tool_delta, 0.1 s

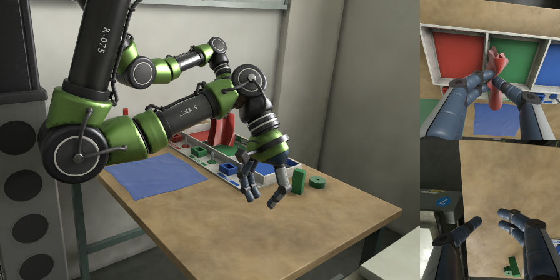R 126 375 658, 0 100 0, -72 0 69, 28, tips 0 -23 145, 12 22 147, -12 22 147. L 64 377 1277, 0 100 0, 59 0 -81, 0, tips 0 12 143, 12 -1 145, -12 -2 145. Base. Camera 513, 1 35 93, 100 -4 0

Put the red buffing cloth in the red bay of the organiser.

R500500500500500500501t500500500i500500500m500500500 L500465513500500500500t500478488i500517490m500516491
